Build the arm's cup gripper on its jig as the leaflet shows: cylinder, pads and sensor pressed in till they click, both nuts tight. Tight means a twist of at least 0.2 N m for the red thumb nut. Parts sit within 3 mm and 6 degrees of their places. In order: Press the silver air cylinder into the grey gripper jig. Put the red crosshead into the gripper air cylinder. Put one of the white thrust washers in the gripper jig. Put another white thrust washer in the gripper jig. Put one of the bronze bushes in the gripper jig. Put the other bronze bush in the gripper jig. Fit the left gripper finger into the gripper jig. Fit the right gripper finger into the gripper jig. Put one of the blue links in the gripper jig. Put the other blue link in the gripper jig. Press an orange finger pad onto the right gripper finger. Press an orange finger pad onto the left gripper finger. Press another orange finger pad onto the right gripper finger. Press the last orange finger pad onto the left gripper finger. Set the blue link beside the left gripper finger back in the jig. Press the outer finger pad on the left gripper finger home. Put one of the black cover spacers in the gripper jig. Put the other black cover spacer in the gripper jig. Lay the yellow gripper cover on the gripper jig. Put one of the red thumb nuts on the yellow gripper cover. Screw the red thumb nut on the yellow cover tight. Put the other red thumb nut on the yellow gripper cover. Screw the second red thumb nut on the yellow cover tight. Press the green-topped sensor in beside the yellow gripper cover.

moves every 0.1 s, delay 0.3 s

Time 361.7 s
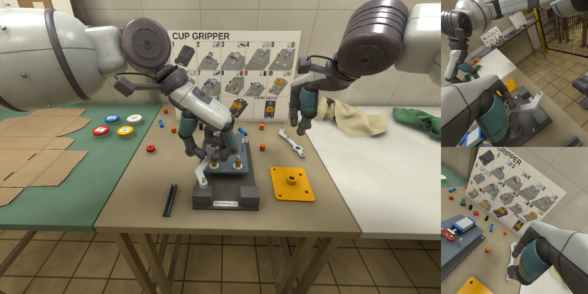C537 R551570368500600499494501600009t521537653i523580655m509555593e647509274 L493577340499600495401500517001t524457632i528428635m509444579e368525301

hold
hold
L500501500499498496500t502492497i501510495m500500499
L501503500498497494500
L500505500498498495500
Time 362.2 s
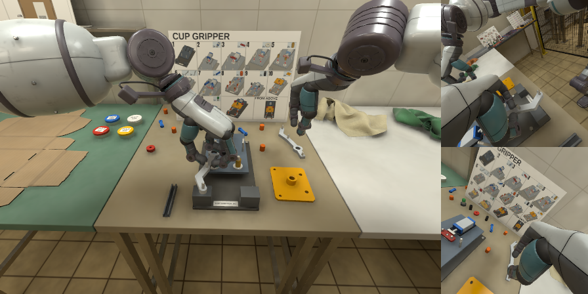C536 R551570368500600499494501600009t521537653i523580655m509555593e647509274 L493580340498600494402499518001t524457632i528428635m509444579e369526302

L500505500
L500503501
hold
L500500500
hold
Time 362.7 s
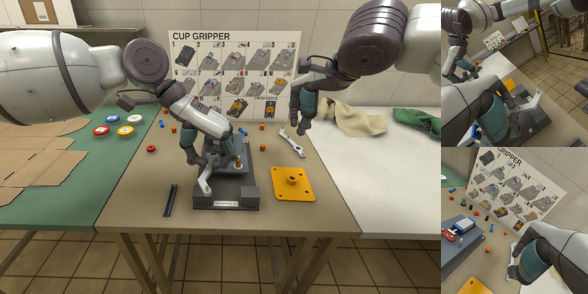C536 R551570368500600499494501600009t521537653i523580655m509555593e647509274 L494582340505600492401506515001t525458633i527429635m509444578e366530300

hold
L500500500499501500500
L500500499499503501500
L500501499499504501500
L500502500499503501500
hold
L501502500
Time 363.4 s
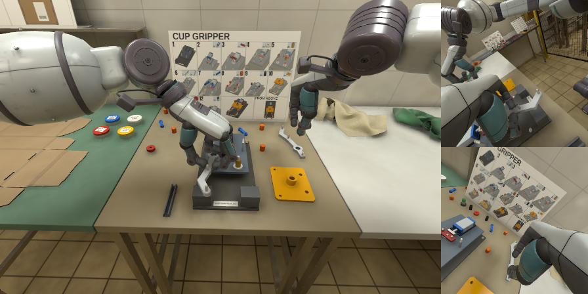C536 R551570368500600499494501600009t521537653i523580655m509555593e647509274 L494582340504600491402505517001t525458633i527429635m509444578e367530301

L500501500
hold
L499500500
L500501499
hold
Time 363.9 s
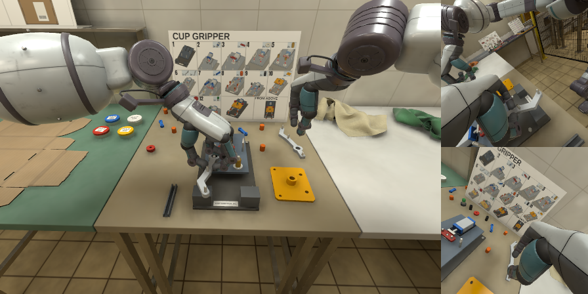C536 R551570368500600499494501600009t521537653i523580655m509555593e647509274 L493583340503599490402505519001t525458633i527429635m509444578e368530302

L501500499
L501500500
hold
L500501501
L500502500
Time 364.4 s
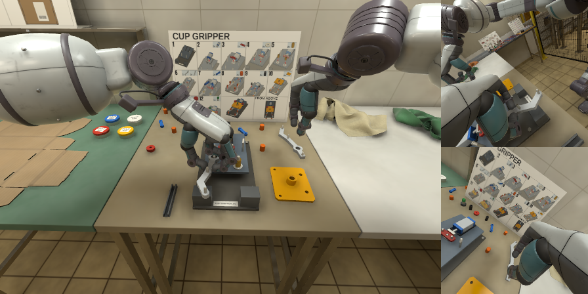C536 R551570368500600499494501600009t521537653i523580655m509555593e647509274 L494583340503599490402505519001t525458633i527429635m509444578e368530302

L500502500
L499502500
hold
L500500500
hold
hold
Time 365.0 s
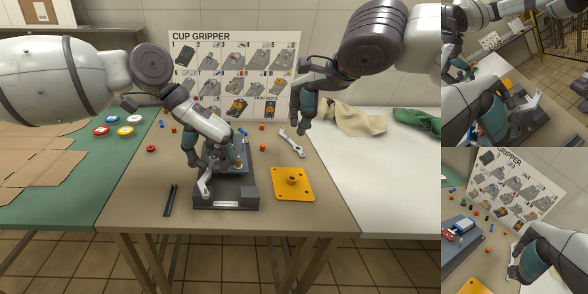C536 R551570368500600499494501600009t521537653i523580655m509555593e647509274 L493584340503600490402505519001t525458633i527429635m509444578e368531302

L500504500
L500508500500501500500e502508502
L500509500
L500507500
L500504500
hold
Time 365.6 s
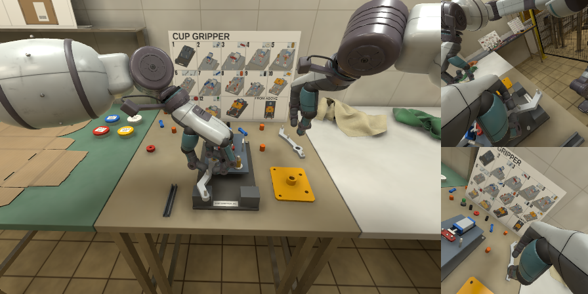C536 R551570368500600499494501600009t521537653i523580655m509555593e647509274 L493586340503600490402505520001t525458633i527429635m509444578e368532302

L500500500
hold
Lt501494498i501508496
Lt500498500i500503499
Lt500501500i500499500
hold
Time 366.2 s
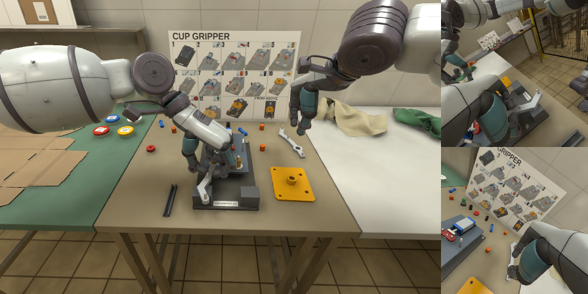C536 R551570368500600499494501600009t521537653i523580655m509555593e647509274 L494588340503600490402505520001t525458633i527429635m509444578e368533302

Lt500501499
Li500499499
Lt500503500i499497500
Lt500507502i499491500m500501504
Lt500506500i499493500m500501507
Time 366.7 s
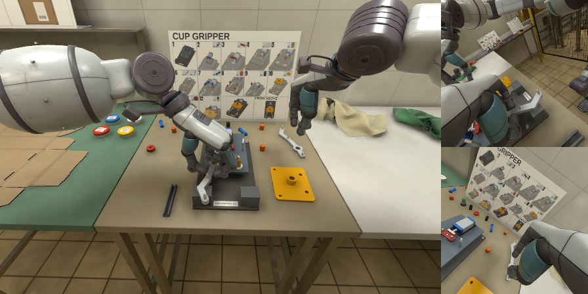C536 R551570368500600499494501600009t521537653i523580655m509555593e647509274 L493588340503600490402505520004t524460633i527427635m509444578e368533302

Lt500502500m500499508
Lm500500508
Lm500500507
Lt500499500
Lm500500503
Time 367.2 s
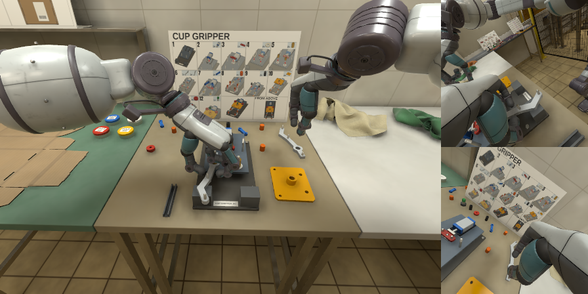C536 R551570368500600499494501600009t521537653i523580655m509555593e647509274 L493588340503600490402505520013t524465633i526419635m509445586e368533302

hold
hold
R500496500
R500492500e500503501
R500491500e501505501
R500493500e501505501
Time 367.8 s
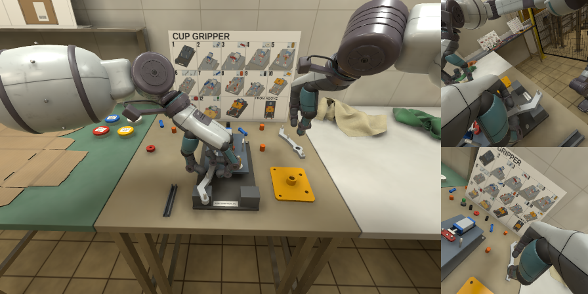C536 R551570368500600499494501600009t521537653i523580655m509555593e647509274 L493588340503599490402505520011t524464633i526419635m509445593e368533302

Re500503501
R500499500
L500500500
hold
hold
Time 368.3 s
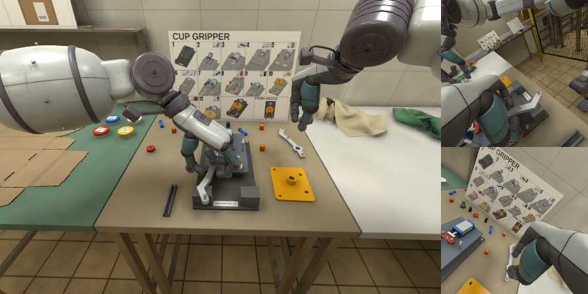C536 R551566368500600499494501600009t521537653i523580655m509555593e647511274 L494588340503599490402505520011t524464633i526419635m509445593e368533302

Rt500494501i499507501
Rt500479503i498523502
Rt500465502i498539500
Rt501462499i499539497
Rt501472497i500525495
Rt501483496i501511497
hold
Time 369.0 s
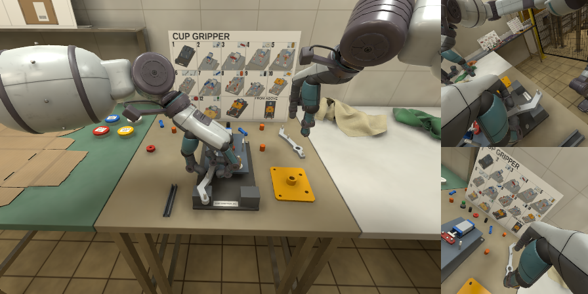C536 R551566368500600499494501600053t521510656i521612657m509555593e647511274 L494588340503599490402505520011t524464633i526419635m509445593e368533302

hold
hold
Rt500499500
hold
R500501500500502500500t500509502i500498501 L500498500
R500502501500505500500t500513502i500494502 L500490500
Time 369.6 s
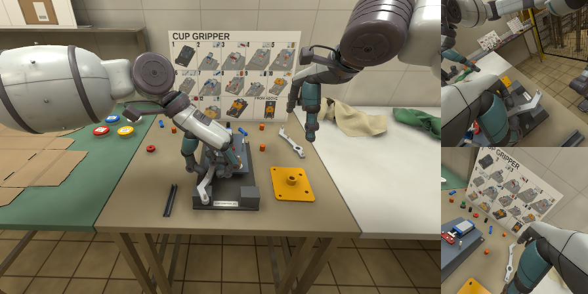C536 R551566368500600499494501600085t522487652i522630653m509555593e647511274 L494588340503599490402505520011t524464633i526419635m509445593e368533302

R501504502500508500500t500514501i500492502 L498480499
R502506504500510501500t500511500i500490501 L494467498500499500500
R502507504500512501500t500510500i500490500 L485462496501496501500
R502507504500513500500t500510500i500490500 L469468492502492501500e472487472
R502507504500513500500t500509496i500490499 L455478489503488501500e462494460
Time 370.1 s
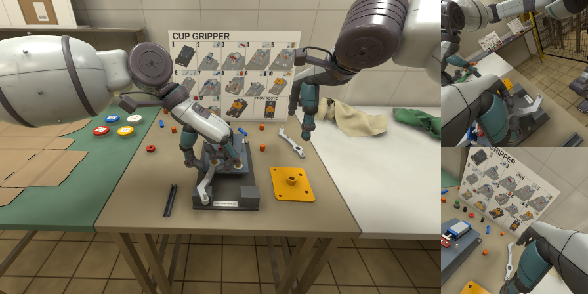C536 R552567369500600499503501600067t522500654i522622655m509555593e647511275 L493582340503599490402505520011t524464633i526419635m509445593e368531302

R500507504500513500500t501510489i500490498 L446490487503486501500e456498450
R501507504500513500500t502510484i500490492 L446498487503486502500e460500448
R503507505500513500500i501491487 L451500489503487502500e465503451
R503507505500513500500t501506490i502491484 L459499490502489502500e473504458
R502509504500513500500t500507495i502492489 L470501492501492502500
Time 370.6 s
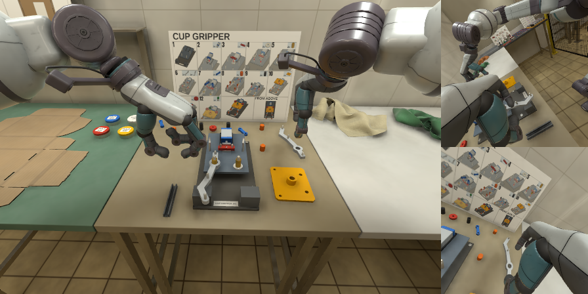C536 R553571371498600499526501596041t523517646i522604653m509555593e644511280 L472570335502600496400502501011t524464633i526419635m509445593e353525285

R502508505500513499500t500508497i502491495 L481500496501495502500
R502508505500513499500t500509499i501490499 L491500499500498501500
R502507505500513500500i501494500e490497510
R502507504500513500500i500496500e490498510
R502507504501513500500t500499500i500498500e490499510
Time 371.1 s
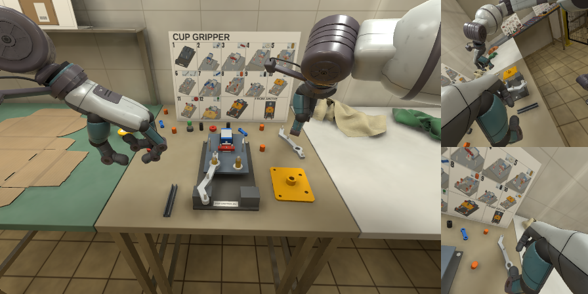C536 R554576374498600500549501587022t524529633i525588636m509555593e639511286 L455570331500600500401500485011t524464633i526419635m509445593e339527265

R502508504501513500500t500499500
R502507505500513500500t500497500i500499499
R502507505500513500500t501502499i501496498m500500499
R502508504500513500500t500502500i500500499m499500500
R502508504500513500500t500502500i500499500
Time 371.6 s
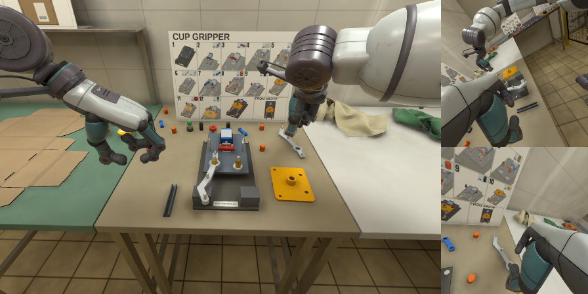C536 R555579376497600502569501572015t524533633i526582636m509555593e634511291 L455570331500600500401500485011t524464633i526419635m509445593e339527265

R502507504500513499500i500502501m500500501e489500510
R502507505500513499500i500501501e488498510
R501507504500513500500
R502508504500513500500
R502508504501513500500
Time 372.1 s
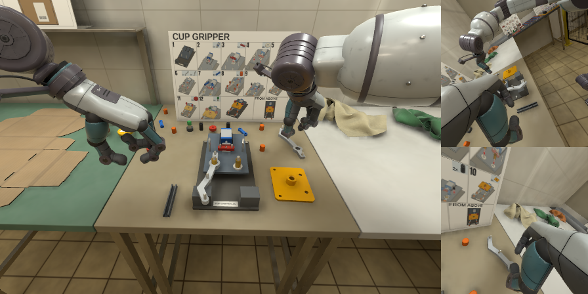C536 R556583379498600502585501553013t524534633i526581635m508555593e628512296 L455570331500600500401500485011t524464633i526419635m509445593e339527265

R502507505501513500500
R501507504500512500500
R501506504500510499500
R501504503500507499500
R501502501500504500500
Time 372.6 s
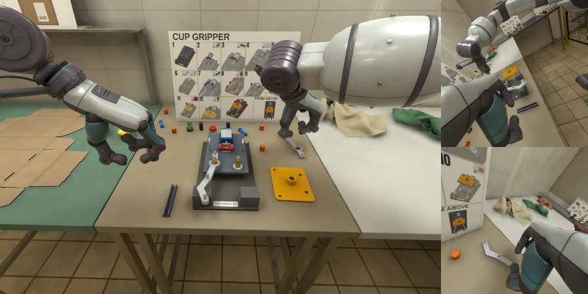C536 R557587381498600504595501531013t524534633i526581635m509555593e623514301 L455570331500600500401500485011t524464633i526419635m509445593e339527265

hold
hold
hold
R499507503e497500502
R499514507e495502504
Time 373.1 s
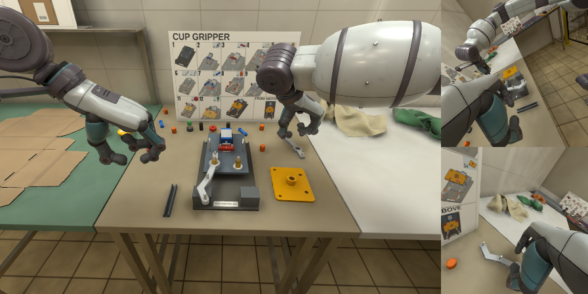C536 R558589382499600504598500522013t524534633i526581635m509555593e620516304 L455570331500600500401500485011t524464633i526419635m509445593e339527265

R498518508500499500500
R499518506
R500517503
R500512502
R500507500
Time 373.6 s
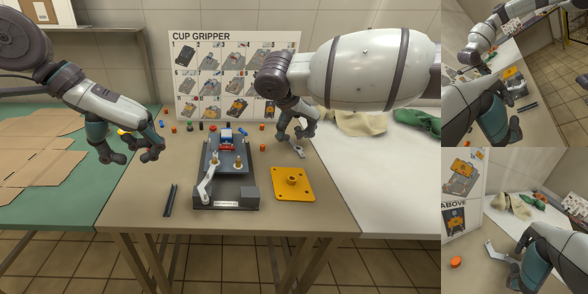C536 R557594384499600504597500523013t524534633i526581635m508555593e619517305 L455570331500600500401500485011t524464633i526419635m509445593e339527264

hold
hold
Rt500502500i500499500
Rt500505500i500496500
Ri500496501
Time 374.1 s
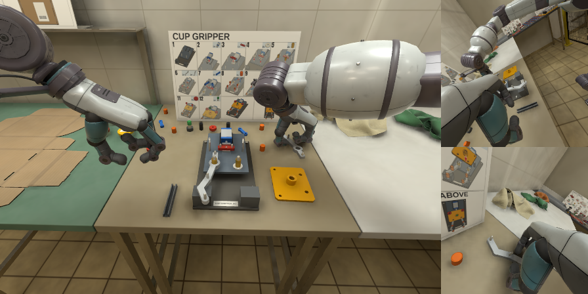C536 R557599385499600505597500523013t524534633i526581635m509555593e618520306 L455570331500600500401500485011t524464633i526419635m509445593e339527265

Ri500496501
Ri500496501
Rt500501500i501496501
Rt500502500i501496500
Rt500503500i501496500
Rt500504500i499500500
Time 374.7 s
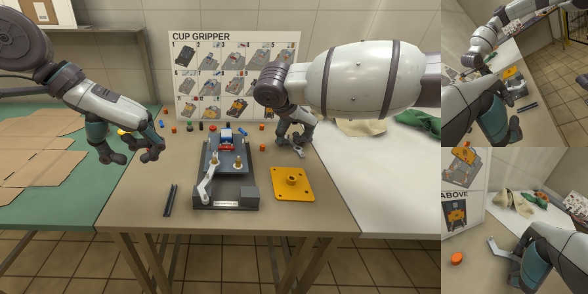C536 R557599385499600505597500523005t524539633i527576635m509555593e618520306 L455570331500600500401500485011t524464633i526419635m509445593e339527265

Rt500501499i500499499m500500499
Rt501504498i501495498m500500496
Rt501508496i502491496
R500501500m500500496
Rt501509496i501491496m500500496
Rm500500496
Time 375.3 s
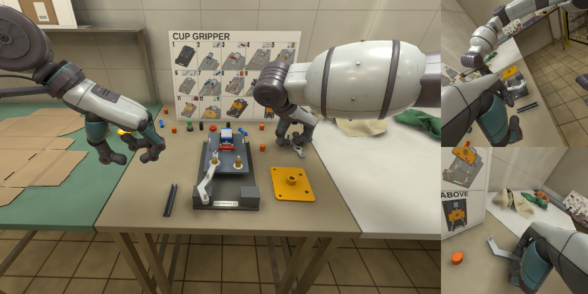C536 R557599385499600504597500523001t524542633i527572634m509555592e618520306 L455570331500600500401500485011t524464633i526419635m509445593e339527265

Rm500500496
Rm500500496
hold
R500498500m500500496
R500494500
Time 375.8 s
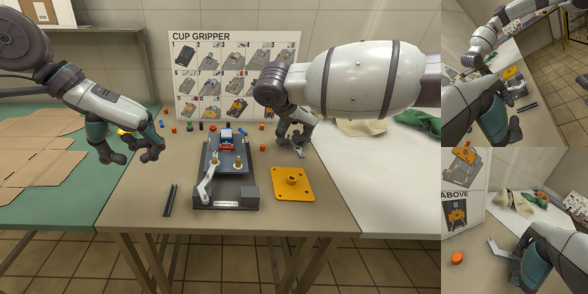C536 R557599385499600504597500523001t524542632i527572634m509555584e618520306 L455570331500600500401500485011t524464633i526419635m509445593e339527265

R500490500
R500487500m500501498
R500482500e499488498
R500477500
R499465500
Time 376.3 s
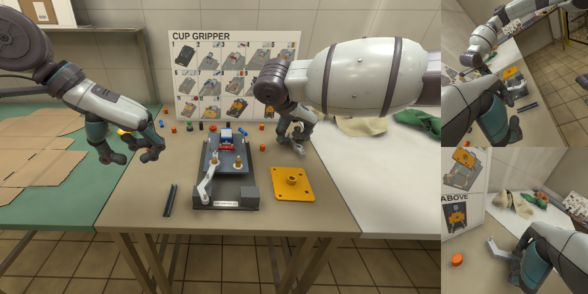C536 R557596385499600504597500523001t524542632i527571635m509555580e618519305 L455570331500600499401500485011t524464633i526419635m509445593e339527264

R499458498500498500500
R495458494500489500500e507479489
R491467489500481500500e511481486
R487480486500475500500e516488484
R485492485500472500500e519497484
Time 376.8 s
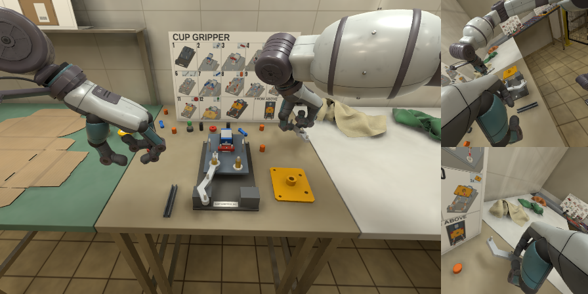C536 R557582385498600504597500524001t524542632i527571635m509556578e619513304 L455571331500600499401500485011t524464633i526419635m509445593e339527264

R486500485500470500500e521502483
R486501485500470500500e522503482
R485500484500470501500e521504482
R485500484500470501500e522505481
R485500484500470501500e522507481
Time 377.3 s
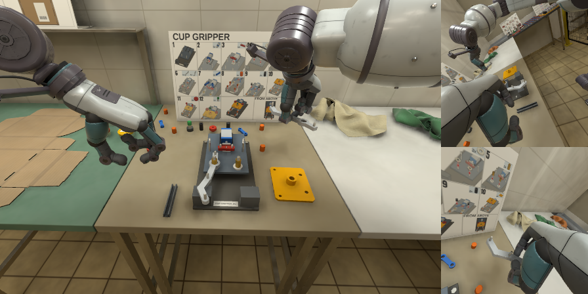C536 R550572378498600503576500565001t524542632i527571635m509556578e627507296 L455570331500600499401500485011t524464633i526419635m509445593e339527265

R485500485500471501500e519508483
R485501485500471502500e518509483
R485501485500470502500e518510483
R486500484500470501500e517510484
R486500484499470501500e513508487
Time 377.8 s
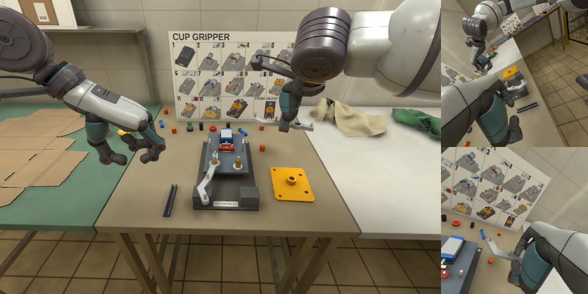C536 R542572370497600501531500595001t524542632i527571635m509556578e637509287 L455570331500600500401500485011t524464633i526419635m509445593e339527265

R485501485499470502500e511509489
R484501486499470502500e509510492
R485501485499471501500e506508495
R485500485499471501500e505508497
R485500485499470501500e502507500
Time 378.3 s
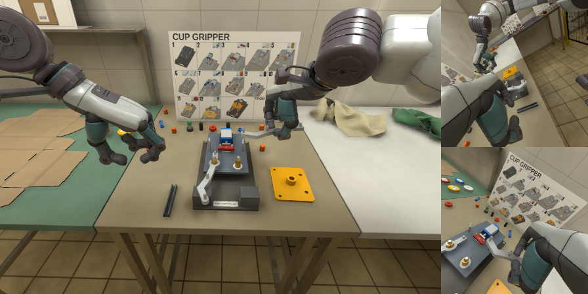C536 R534572361496600498475501597001t524542632i527572635m509556578e644513280 L455570331500600500401500485011t524464633i526419635m509445593e339527265

R485501485499470501500
R484500486499471501500
R484501485499471501500
R484501485499470501500e492511513
R484501485498470501500e490510516
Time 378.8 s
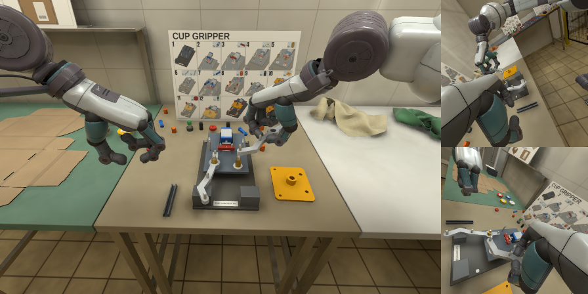C536 R526572353498600496428501569001t524542632i527571635m509556578e645517279 L455570331500600499401500485011t524464633i526419635m509445593e339527265

R484500485498470500500e486511519
R484502485498471500500e483511521 L500501500
R485507487498473500500e484513520
R487514488499476500500e483512519
R492518492499485500500
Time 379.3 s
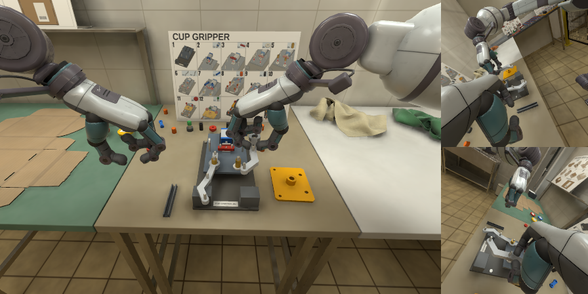C536 R518572344500600495402501521001t524542632i527572635m509556578e640523287 L455570331500600500401500485011t524464633i526419635m509445593e339527265

R497517497499494500500t501509497i502490495
R500512499
R500504500499500500500
hold
hold
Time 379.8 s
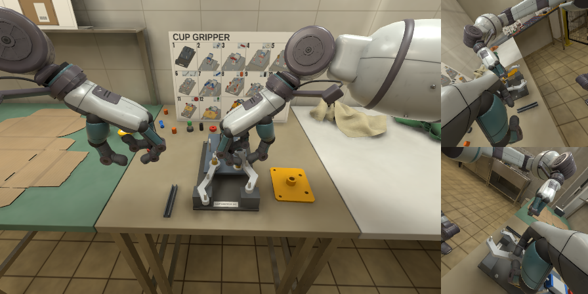C536 R512580339501600494401500487001t524542632i527571635m509556578e634529294 L455571331500600499401500485011t524464633i526419635m509445593e339527265

R499501500498501503500
R499503501496503505500
R500505501497502504500
R500504500499501502500
R500503499
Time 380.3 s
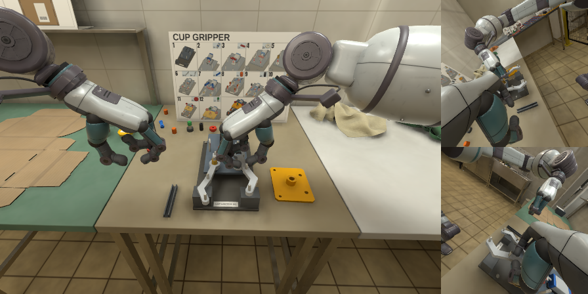C536 R512580339499600493401499487001t524542633i527571635m509556578e635530294 L455571331500600500401500485011t524464633i526419635m509445593e339527265

hold
R500500500
hold
hold
R500501500500500501500
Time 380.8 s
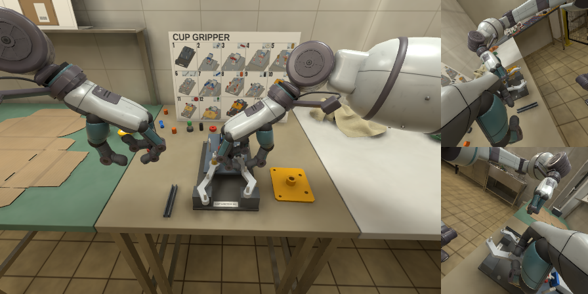C536 R512582339495599490401494490001t524542633i527571635m509556578e636533293 L455571331500600500401500485011t524464633i526419635m509445593e339527265

R500502500
R501502501
R500501501
hold
R499500500
R499500499
R500501499
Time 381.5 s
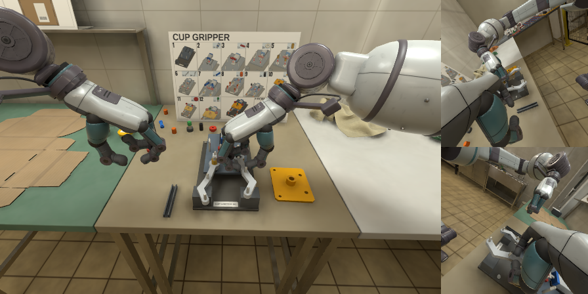C536 R512583340495599490401494490001t524542633i527571635m509556578e636534293 L455571331500600499401500485011t524464633i526419635m509445593e339527265

hold
R501500500
R501500500
hold
R500501500
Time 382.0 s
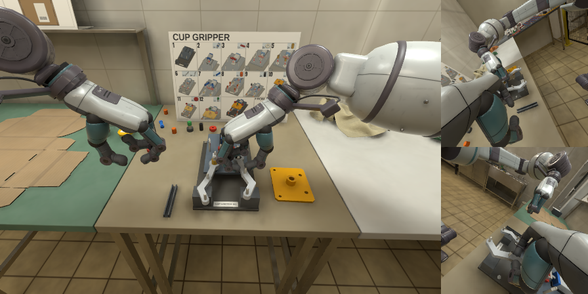C536 R512583339495599490401494490001t524542633i527571635m509556578e636534293 L455571331500600499401500485011t524464633i526419635m509445593e339527265

R500502501
R500502501
R500502500
hold
hold
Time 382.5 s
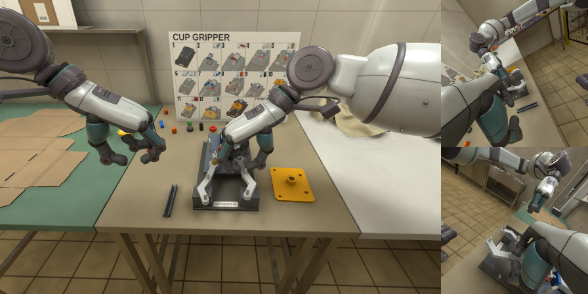C536 R512584339495599490401494490001t524542633i527571635m509556578e636535293 L455571331500600499401500485011t524464633i526419635m509445593e339527265

hold
R499504500e499498501
R499508500
R500509500
R501507500
R501504500
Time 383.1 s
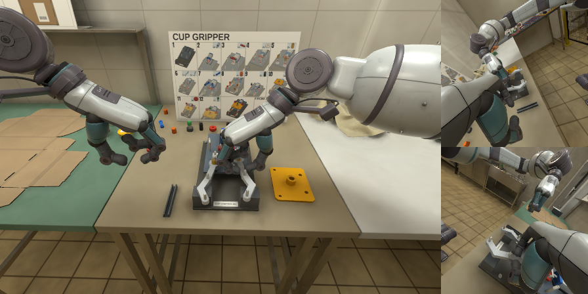C536 R512585339495599490401494490001t524542633i527571635m509556578e636534293 L455570331500600499401500485011t524464633i526419635m509445593e339527265

R500501500
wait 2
R500500500t501504499i501495497
Rt500499500i500499500
Ri500501500
hold
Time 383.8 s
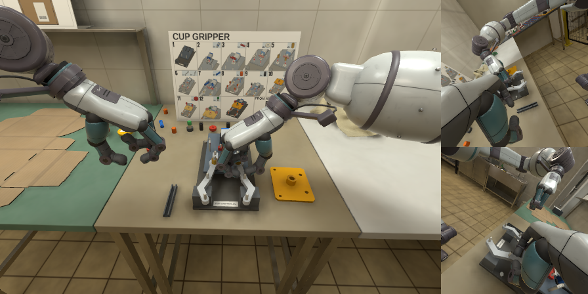C536 R512588339495599490401494490001t524542633i527571635m509556578e636535293 L455570331500600499401500485011t524464633i526419635m509445593e339527265

Rt500500499i500501500
Rt500499500i500501500
Rt500495500i499505499m500500501
Rt501493500i499509499m500499506
Rt500495500i499506500m500500507
Rt500499500m500500507
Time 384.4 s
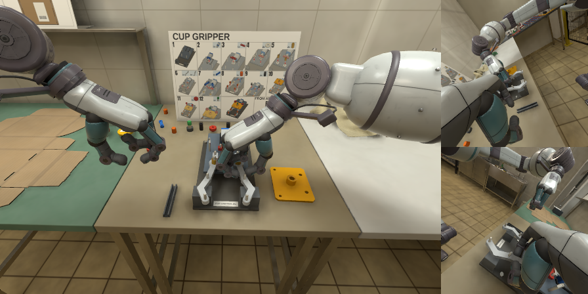C536 R512588339495599490401494490004t524540633i527573636m509556578e636535293 L455570331500600499401500485011t524464633i526419635m509445593e339527265

Rm500500507
Rm500499506
Rm500499505
hold
hold
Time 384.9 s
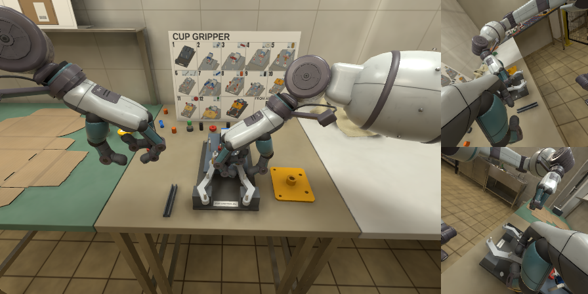C536 R512588339495599490401494490012t524535633i526581635m509555588e636535293 L455570331500600499401500485011t524464633i526419635m509445593e339527265

R500491500
R500480500500501500500t500501500i500499500
R500467503500505500500i500498499e502483497
R501461508500510500500i500499500e503477495
R502472514501519500500t500501500i500498500e506478491
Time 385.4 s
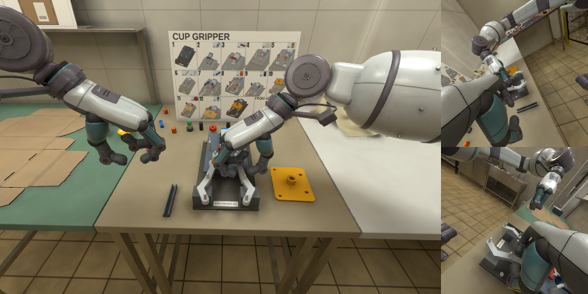C536 R512586339495599490401493490012t524535633i526581635m509554593e636535293 L455570331500600499401500485011t524464633i526419635m509445593e339527265

R503490519501526500500t501504499i501496499m500500497e509483488
R504499522500530500500t500501500i500501500m500500501
R504501522500531500500m500500501
R503501522501530500500
R502500522501530499500e501480495
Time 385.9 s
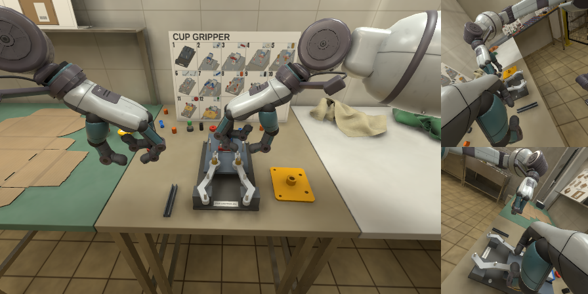C536 R513573345493599492401494516008t524537633i526578635m509554592e638525290 L455570331500600499401500485011t524464633i526419635m509445593e339527265

R502500522501531499500e496479499
R502500522501531499500e493480502
R502501522501530499500e490484506
R502500522501530499500e487485509
R502501522501530499500
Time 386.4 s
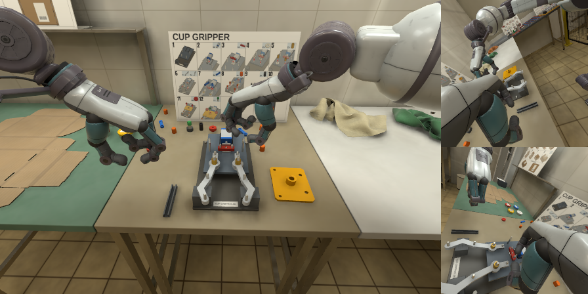C536 R514573358491600496426496567009t524537633i526580635m509554593e639516287 L455570331500600499401500485011t524464633i526419635m509445593e339527265

R503501523501531498500
R502501523500531498500e476487518
R502501523500531499500e472488520
R502500523500531498500e470489521
R502501523500530498500e466489522
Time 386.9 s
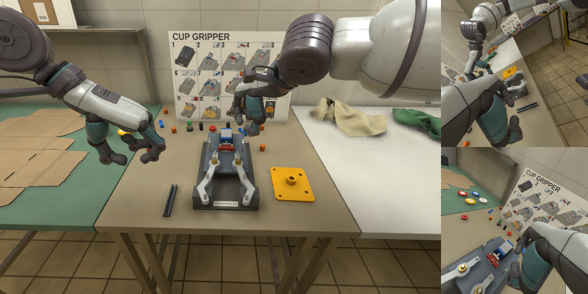C536 R516573370492600501473497596009t524537633i526580635m509554593e632509292 L455570331500600499401500485011t524464633i526419635m509445593e339527265

R502501523500530498500e466490521
R502501523499531499500e464492521
R502501522499531499500e462494521
R502502523499531498500e461497521
R501502523499530498500e460498520
